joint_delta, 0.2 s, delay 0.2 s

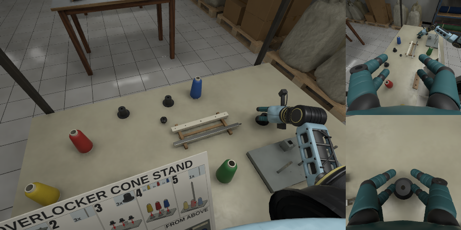R joints -19 25 38 106 38 -61 81, 422 -557 44, 65 -21 -73, -30 -95 0, 29, tips 19 -22 131, 19 22 131, -19 23 131, -19 -24 132. L joints 42 54 3 120 -68 88 -108, 408 182 438, 28 -82 -49, -95 -31 -3, 62, tips 19 39 131, 19 -39 131, -19 -39 131, -19 39 131. Torso joints 727. Base. Camera 124 -27 602, 59 -22 -78, -35 -94 0

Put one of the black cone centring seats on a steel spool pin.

R417479608629564420497500t500500500i500500500m500497499r500504499 L499500501501501500500501t500500500i500499501m500499501r500501501 B500500500
